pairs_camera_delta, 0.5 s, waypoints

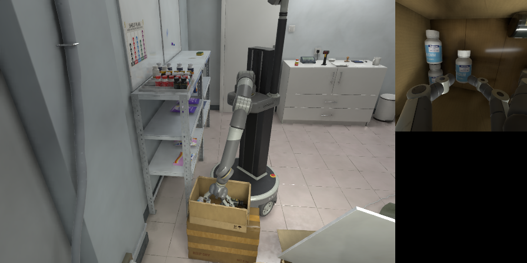R 101 467 1524, -20 84 50, 95 29 -11, 28, tips 0 -26 176, 30 125 157, 0 25 178, -30 125 157. Base. Camera 1577, -3 -89 -46

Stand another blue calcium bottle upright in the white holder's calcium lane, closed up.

position x=+4 y=-26 z=+42 rotation rx=+6.9 ry=+3.9 rz=-8.5 grip=+12 thumb thumb_x=+0 thumb_y=-6 thumb_z=+0 index index_x=+0 index_y=+0 index_z=+0 middle middle_x=+0 middle_y=+6 middle_z=+0 ring ring_x=+0 ring_y=+0 ring_z=+0 | base forward=+0 left=+0 turn_left=+0.0
